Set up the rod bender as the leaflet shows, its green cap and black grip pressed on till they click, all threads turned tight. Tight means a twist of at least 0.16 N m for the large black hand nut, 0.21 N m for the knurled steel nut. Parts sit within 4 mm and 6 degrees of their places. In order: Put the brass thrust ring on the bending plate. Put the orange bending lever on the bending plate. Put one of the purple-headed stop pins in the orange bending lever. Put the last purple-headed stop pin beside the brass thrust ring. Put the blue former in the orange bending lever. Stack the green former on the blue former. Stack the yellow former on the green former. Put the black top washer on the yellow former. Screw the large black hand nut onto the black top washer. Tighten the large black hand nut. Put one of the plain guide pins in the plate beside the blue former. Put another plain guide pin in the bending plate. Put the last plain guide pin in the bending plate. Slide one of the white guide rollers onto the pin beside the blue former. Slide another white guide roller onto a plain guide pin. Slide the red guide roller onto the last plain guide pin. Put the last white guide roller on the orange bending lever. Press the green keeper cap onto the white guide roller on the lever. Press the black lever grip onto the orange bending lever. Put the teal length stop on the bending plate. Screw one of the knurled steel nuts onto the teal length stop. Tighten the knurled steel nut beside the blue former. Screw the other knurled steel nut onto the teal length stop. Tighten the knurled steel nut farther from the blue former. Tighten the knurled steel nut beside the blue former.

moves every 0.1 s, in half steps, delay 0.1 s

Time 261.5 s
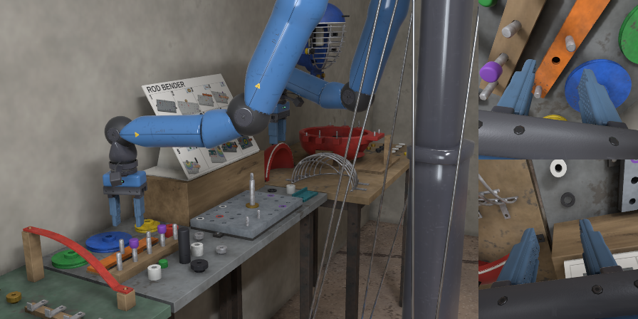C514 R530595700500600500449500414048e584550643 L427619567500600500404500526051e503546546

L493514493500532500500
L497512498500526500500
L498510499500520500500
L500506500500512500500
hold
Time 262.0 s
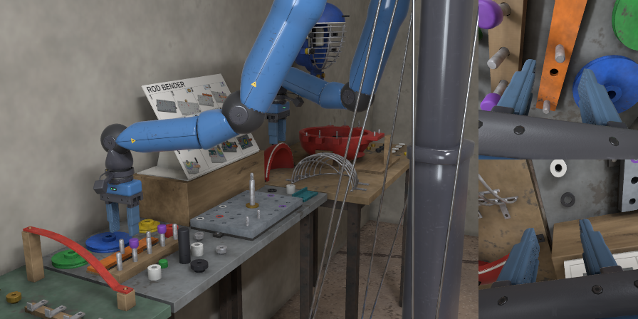C514 R530595700500600500449500414048e584550643 L426623565500600500414500550051e501546546

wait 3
L501500498
hold
L501498498
hold
hold
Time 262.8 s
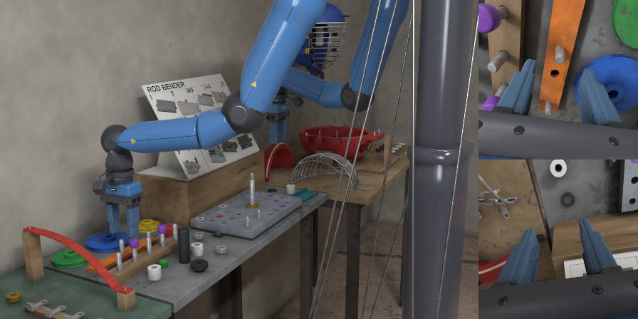C514 R530595700500600500449500414048e584550643 L426622565500600500414500551051e501546546

hold
L500514500
L502530501
L502546501
L500556500
L500550500
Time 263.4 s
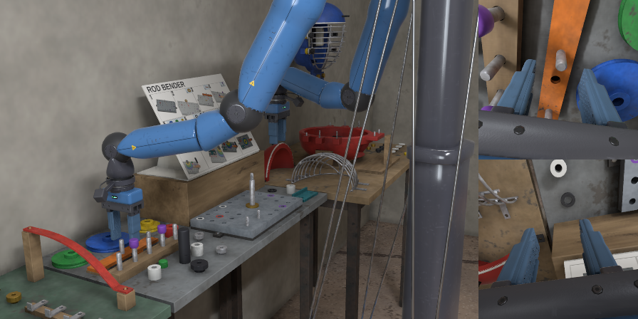C514 R530595700500600500449500414048e584550643 L426631565500600500414500551051e498544547

L500534500
L500516500
L500504500
hold
L500498500502500501460
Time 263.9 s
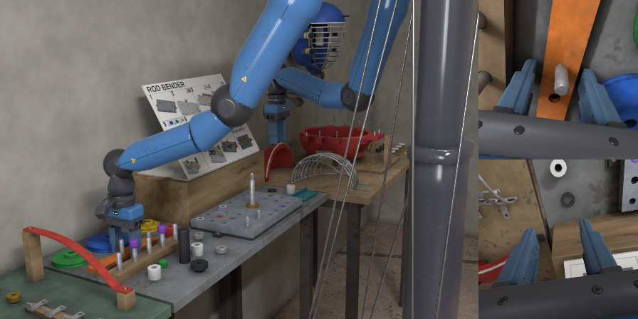C514 R530596700500600500449500414048e584550643 L426637565500600500414500551051e495542548

L500500500500500500460
L501500498500500500460
L500498500500500500460
L500500500500500500464
L500500500
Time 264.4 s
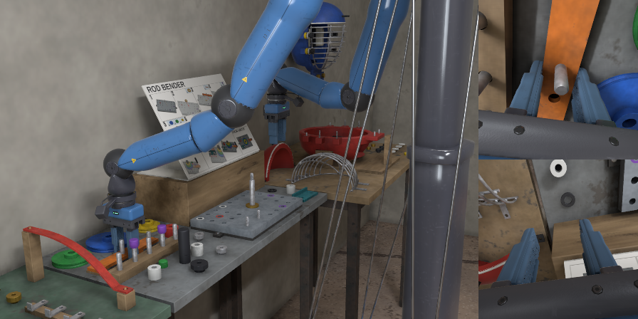C514 R530596700500600500449500414048e584550643 L426637565500600500414500551036e495542547

hold
hold
hold
hold
L502484501
L503464502
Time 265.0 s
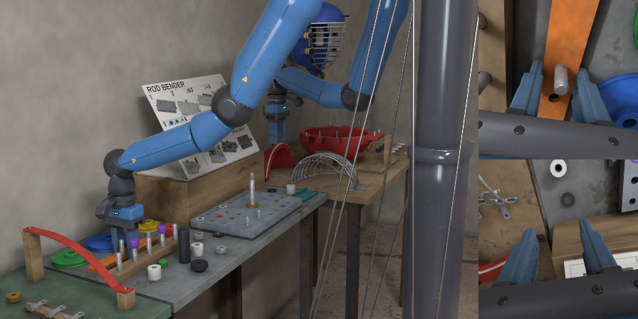C514 R530596700500600500449500414048e584550643 L426636565500600500414500551036e496543547

L509438508
L522416514
L543412526
L560422540
L572438550
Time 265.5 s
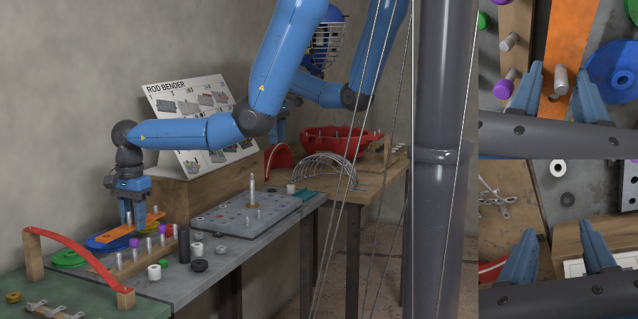C514 R530595700500600500449501414048e584550643 L435616571500600500414500551036e511550546

L580452556
L585466559
L587474560
L589478561
L588480563
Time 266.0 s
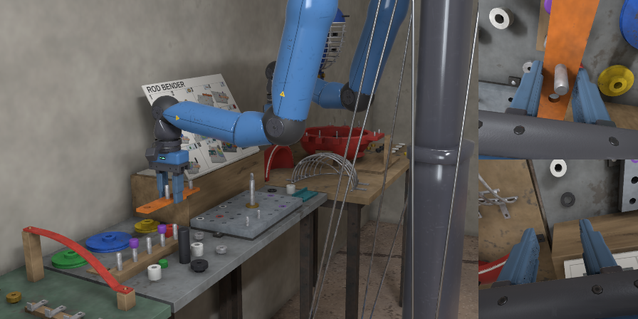C514 R530596700500600500449500414048e584550643 L458607588499600500414500551036e526553545

L585482566
L583482570
L581480573
L577480575
L575482579
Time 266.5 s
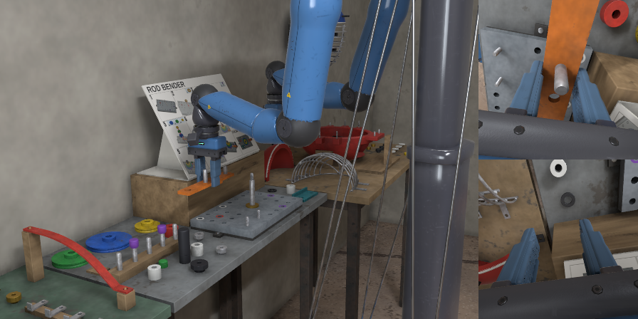C514 R530596700500600500449501414048e584550643 L480603607499600500414500551036e532554546

L574482580
L572480584
L568480586
L565480586
L566482589
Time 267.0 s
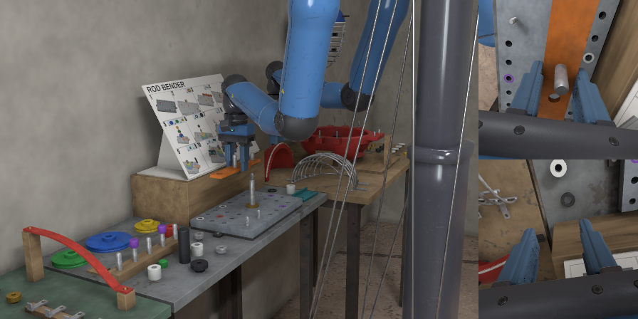C514 R530596700500600500449501414048e584550643 L500598630500600500414500551036e531552557

L564486591
L564490588
L560500583
L554512574
L538522552
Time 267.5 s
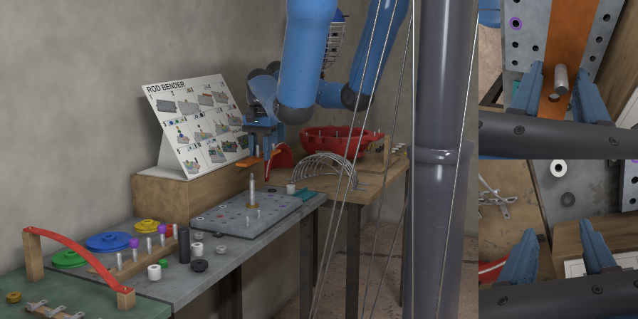C514 R530596700500600500449500414048e584550643 L516599653500600500414500551036e532546575

L518526527
L506516509
L502502501
hold
hold
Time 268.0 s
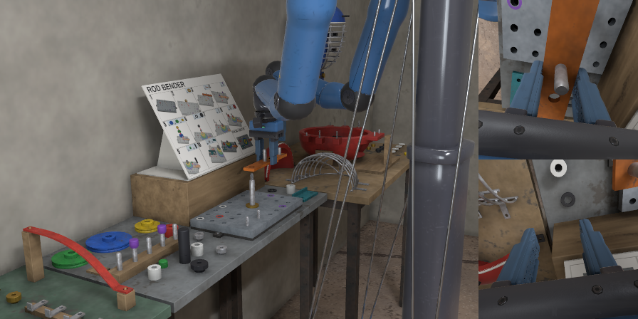C514 R530596700500600500449500414048e584550643 L519603657500600500414500551036e533544578

L499506502
L499518502
L499526502
L500530500
L500530500
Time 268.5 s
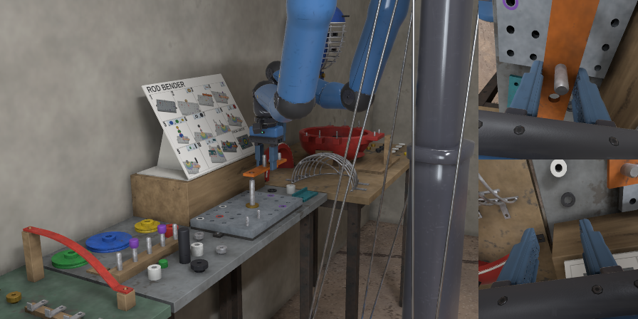C514 R530596700500600500449500414048e584550643 L518609657500600500414500551036e532544579

L501532498
L503542499
L502554501
L500558500
L499554497
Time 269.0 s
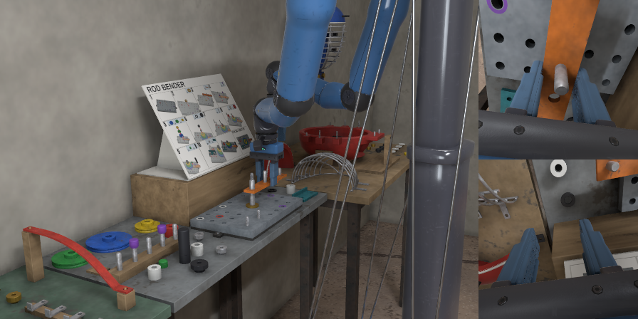C514 R530596700500600500449500414048e584550643 L519624657500600500414500551036e532542582

L500538500
L500522500
L501508498
hold
hold
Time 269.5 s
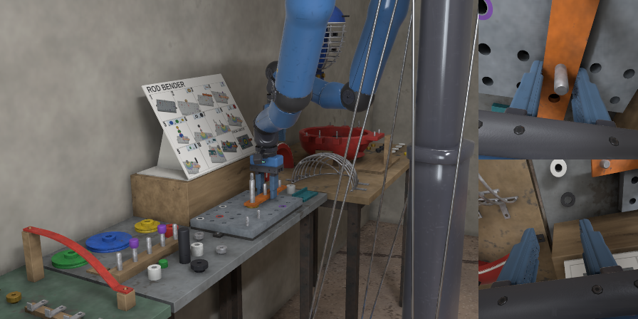C514 R530596700500600500449500414048e584550643 L518630657500600500414500551036e531541584

L500498500
hold
L500502500500500500511
hold
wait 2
L500498500
